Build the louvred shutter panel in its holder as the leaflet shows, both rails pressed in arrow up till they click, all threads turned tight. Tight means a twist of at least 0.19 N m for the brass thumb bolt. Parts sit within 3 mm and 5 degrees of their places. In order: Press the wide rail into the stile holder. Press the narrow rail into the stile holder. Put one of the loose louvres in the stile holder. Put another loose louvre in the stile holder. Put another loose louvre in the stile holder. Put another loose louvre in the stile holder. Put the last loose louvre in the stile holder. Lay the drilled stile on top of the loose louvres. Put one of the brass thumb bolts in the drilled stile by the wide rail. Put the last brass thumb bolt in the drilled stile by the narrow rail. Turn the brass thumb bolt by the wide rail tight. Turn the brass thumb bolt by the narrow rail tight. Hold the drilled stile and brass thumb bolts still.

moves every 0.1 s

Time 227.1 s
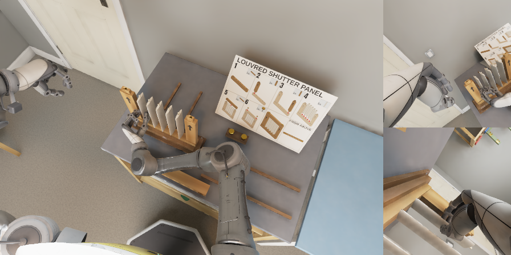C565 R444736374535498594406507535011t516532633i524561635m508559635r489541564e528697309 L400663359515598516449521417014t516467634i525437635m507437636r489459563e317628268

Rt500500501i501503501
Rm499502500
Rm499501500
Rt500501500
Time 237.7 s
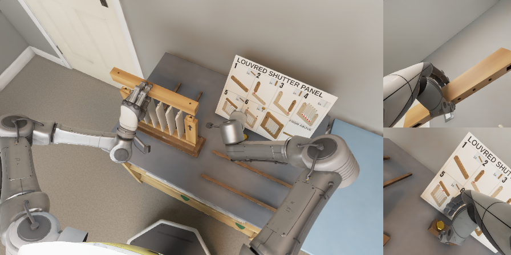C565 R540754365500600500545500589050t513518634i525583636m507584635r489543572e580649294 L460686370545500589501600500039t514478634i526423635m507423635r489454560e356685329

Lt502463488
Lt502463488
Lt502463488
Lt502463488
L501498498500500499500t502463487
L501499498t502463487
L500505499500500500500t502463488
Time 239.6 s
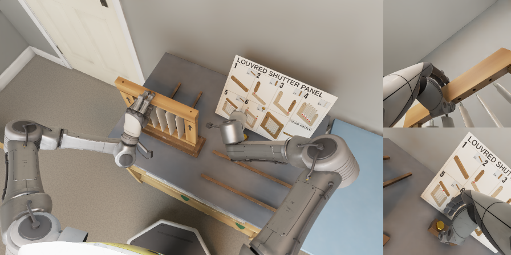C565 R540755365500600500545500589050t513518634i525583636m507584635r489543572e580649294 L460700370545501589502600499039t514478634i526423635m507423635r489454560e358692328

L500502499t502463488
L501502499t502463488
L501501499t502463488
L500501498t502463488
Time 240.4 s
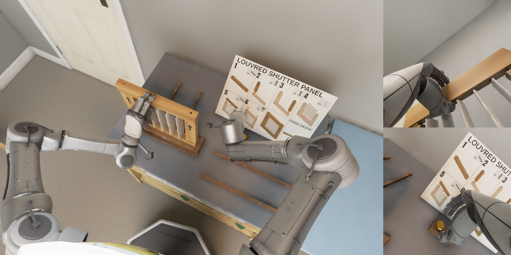C565 R540754365500600500545500589050t513518634i525583636m507584635r489543572e580649294 L460703370545501589502600499039t514478634i526423635m507423635r489454560e359694328

L500503498t502463488
L500503498t502463488
L500503499t502463488
Lt502463488i498518495
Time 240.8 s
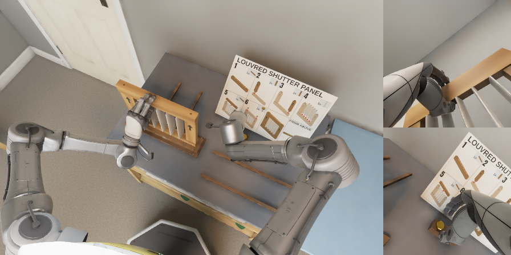C565 R540754365500600500545500589050t513518634i525583636m507584635r489543572e580649294 L460704370545500589502600499039t514478634i526423636m508422635r489454560e359695328

Lt502464488
L501501499t502464488
Lt502464488
R500500499t501504500i500497500m500498500 L501501498500500501500t501472492i498514496m499514495
R501506499t501507500i500494500m500495500 Lt500490498i499505499m499505499
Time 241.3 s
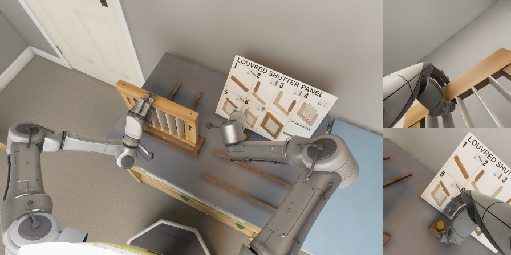C565 R540755365500600500545500589046t514520634i525582636m507583635r489543572e580649294 L460704370545500589501600499039t514477634i526422636m507422635r489454560e359695328

R502512498499501500500 Lt500501500i500500501m500500501
R501513498t501505500i500494500m500495500 Li500500501m501500500
R501511499t501504500i500494500m500495500e496508504 Lt500501500i500500499m500500499
R501508499t501504500i500494500m500495500 L500500498t500501500i500500499m500500499
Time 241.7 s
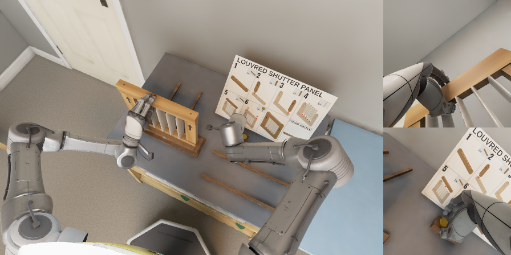C565 R540760365500600499546501589034t514526634i525575636m507577635r489543572e579653295 L460705370545500589501600499043t514479634i527420636m508419636r489454560e359695328

R500505499t501504500i500494500m500495500 Lt500503499i500498499m500498499
Rt501504500i500494500m500495500 L498500495t499506500i500495500m500495500r500501503
R500500499t501504500i500494500m500495500 L497500492t499507500i499491499m499491499r500501506
R500500499t501504500i500493499m500495500 L494499487t499506501i499493500m499492500r500501507e497498499
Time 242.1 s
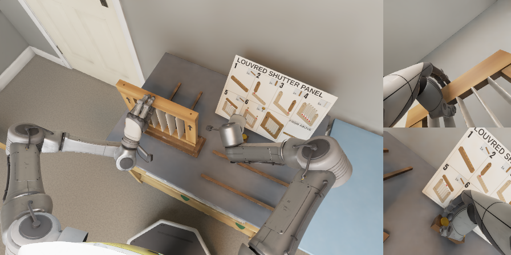C565 R540762365500600499546501589022t515531634i525568636m506570635r489543572e579654295 L459705368545501589501600499057t513485634i526412635m507412635r489455564e358696327

Rt501504500i500498499m500495500 L492498483i499497500m499497500r500501506
Rt500499500m500495500 L490498479t500501500r500501505
Rm500495500 L489499477r500501504
Rt501505499i500496499m500499499 L493499485
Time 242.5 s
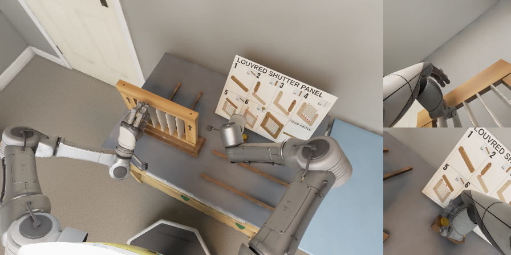C565 R540762365500600499546500589020t515530635i526567635m507566636r489543572e579654295 L455705359545501589501600498060t512487634i525411635m507411635r489456571e354696325

Rt501512498i499494499m500497498r500500497
Rt502517496i499491498m500494497 L500499499
Rt501513497i499492498r500500497
Rt501514496i498491497m500493497r500500497 L500500499
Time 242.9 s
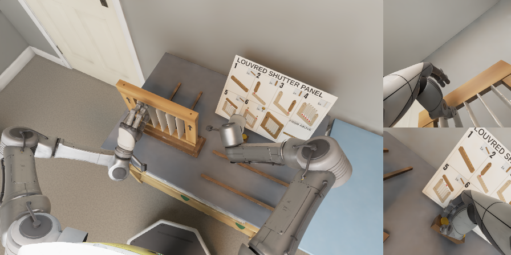C565 R540762365500600499546500589017t516533635i526566636m507566635r489544569e579654295 L455705359545501589501600499060t512487634i525411635m506411635r489456571e354696324

R500497499t501514496r500500497 L496506500
R500493499t501514496r500500497 L491512501499500500500
R500489499t501514495r500501497 L481515504494501499500e487495493
R500486499t501514495r500501497 L472515507488501499500e478486490
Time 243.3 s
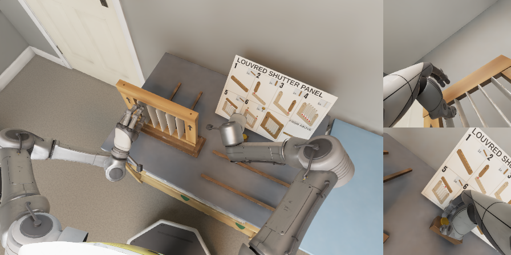C565 R540760365500600499546500589017t516533634i525566636m507566635r489544565e580653295 L450710360546504589502600495060t512487634i525411635m506411635r489456571e351695322

R500483499t501515496r500501497 L467509508480501502500e466471485
R499480499500499501500t501514496r500501497 L465503509473502507500e459452481
R495478501500496502500t501514496m500494498 L466496507472502512500e460439478
R491474505500492504500t501515496r500501498 L470490505473502516500
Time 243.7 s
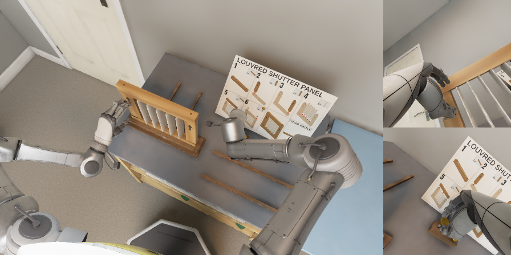C565 R538750366498600499542501591017t516532634i525566636m507566635r489545561e581647293 L434713364545545577489589455060t512487634i525411635m506411635r489456571e334676314

R486466508500490505500t501515496r500501499e499476496 L473485504474503518500
R480458509500488506500t501515496e497471496 L475482503474504519500
R474454508501487506500t501515496e495470496 L476478502474505519500
R472452508501487505500t501515496e491469497 L477474501475506518500
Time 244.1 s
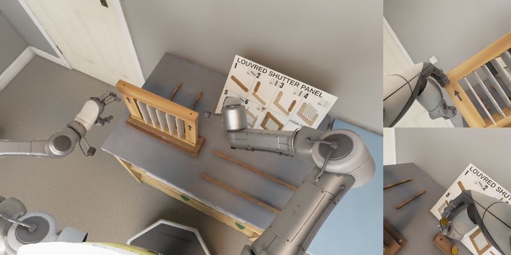C565 R530735370491600499527503596017t516532634i525566636m507566635r489546560e580635291 L423709365533578554467563430060t512487634i525411635m506411635r489456571e323647299

R474460506501489503500t501515496e489475500 L482472500480506514500
R478470504501492502500t501515496m499495498e490481501 L486473499485504509500
R480475504501493502500t501515496e489483502 L487475500486503508500
R479473505501493502500t501514496e486482503 L486473499487502507500
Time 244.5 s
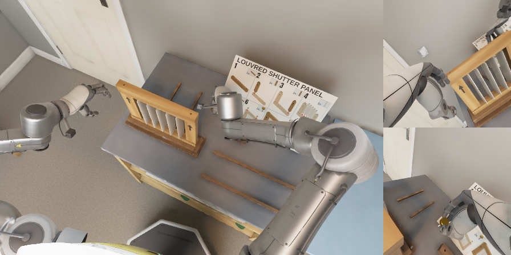C565 R518719373487599499511503599017t516533634i525566636m506566635r489546560e576625291 L415697365521594526452533419060t512487634i525411635m506411635r489456571e320634287

R473469506501492502500t500514496i499491497e482479504 L483464496490501506500
R467466506501491502500t500514496 L480456493492500506500
R461463506501491501500t500514496 L480450490495500504500
R457463508502491500500t500514496 L481447489498500502500
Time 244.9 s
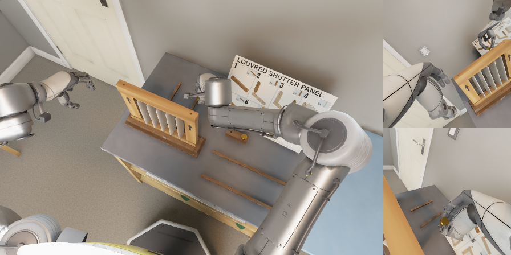C565 R502704377485599498498501600017t516533634i526566636m506566635r489546560e567615292 L406678362516597517449522417060t512487634i525411635m506411635r489456571e318630276

R453465508502491499500t500514496e461477509 L484453491
R451467508502491498500t500514496e456477509 L487463493
R449470508502491498500t500514496e455481509 L489476497
R448473508502492497500t500514496e454487509 L491487499
